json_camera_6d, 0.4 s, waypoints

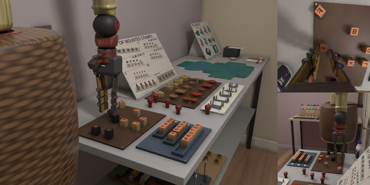R -107 47 953, -1 95 31, 91 14 -39, 26. Camera 395, 1 -95 -32
{"arm": {"position": [-0.107, 0.047, 0.953], "rotation": [0.415, -0.282, 0.865, 0.910, 0.137, -0.392], "gripper": 0.026}}

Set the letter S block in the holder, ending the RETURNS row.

{"arm": {"position": [-0.107, 0.059, 0.956], "rotation": [0.423, -0.287, 0.860, 0.906, 0.139, -0.399], "gripper": 0.011}}
